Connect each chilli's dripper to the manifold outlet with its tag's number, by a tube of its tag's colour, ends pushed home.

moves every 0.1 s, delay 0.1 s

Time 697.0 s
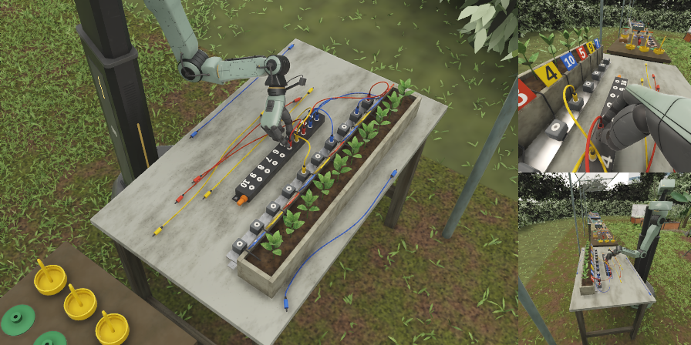C551 R525854572544587479441510420000t520544648i521570651m508554576r486552568e440830642

R500493500t500505499i501493498
R500495500t500504499i501494498m500499503r501499502
Rm500499504r501498504
Rm500499504
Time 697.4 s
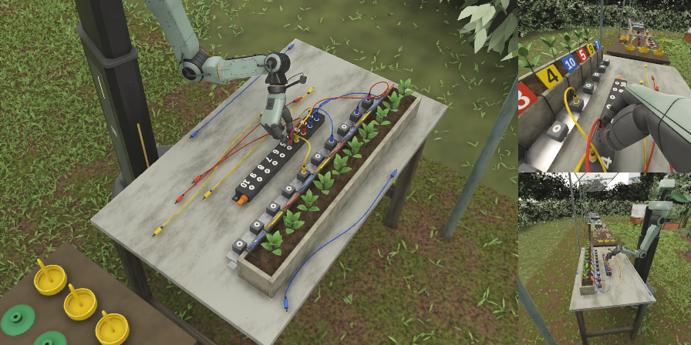C551 R525852572544587479441510420000t519543649i521570651m508553578r486551569e440830642

Rm500500503r500499503
Rt501507498
R499501500t501509497i501493498
R499503500500500499500i501492498m500500499r500500499
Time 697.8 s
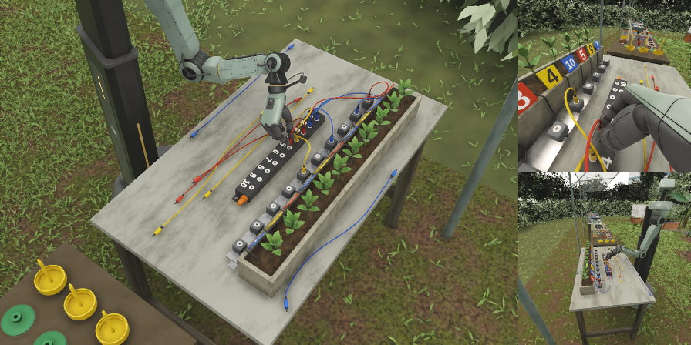C551 R525852572544587479441510420000t519543649i521570651m508553581r487550572e440830642

R499504500500500498500m500500498r500501498
R499504500500500498500m500500497
R499504500r500501498
R500504500500500499500
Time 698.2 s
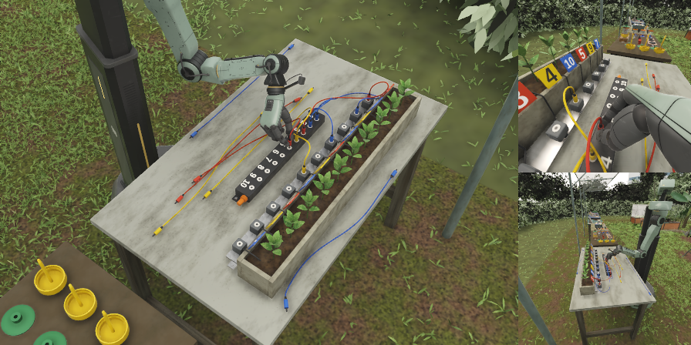C551 R524854572546586479441512420000t519544648i521571651m509553579r487551570e438830643

R500504500
R500504500
R500504500t501509498i501490497m500500499r500500499
Rt501510497i502488496m500501498
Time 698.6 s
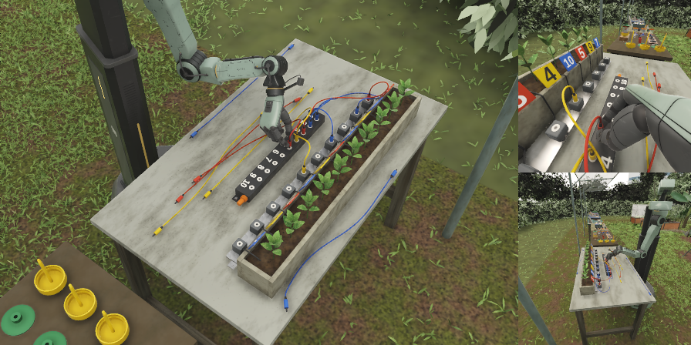C551 R524855571547586478441512420000t520545648i521571651m509553578r487551569e438830643

Rt501511497i502487496r500500499
Rt501513496i502486496r500501499
Rt501514495i503485495
Rt500513496m500500499
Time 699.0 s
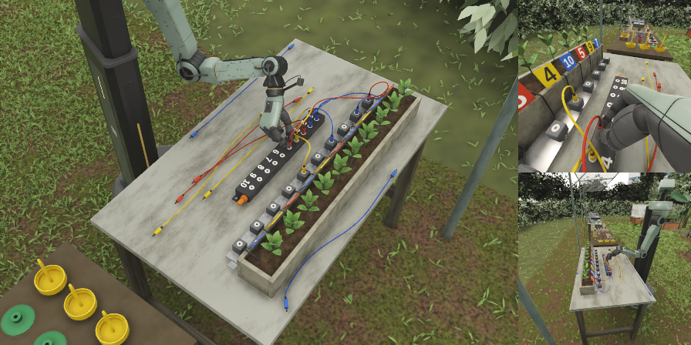C551 R524855571547586478441512420000t520545648i521570651m509554577r487552568e438830643

R500500501t500510497i502487496
R500496501t500509498i501489497
R501494500t500508497i501491497
R501493500t501506498i501493498m500500501r500499500
